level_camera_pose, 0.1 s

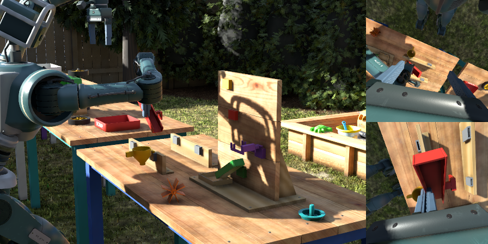R -147 377 2081, -2 99 12, 89 -4 45, 2. L -309 96 2054, 0 100 0, -60 0 80, 110. Base. Camera 594, 0 19 98, 100 1 0
R463594770498599512589496545002 L423524763500600500440500580110 B500500500

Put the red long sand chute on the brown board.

R466592768498599512589496545000
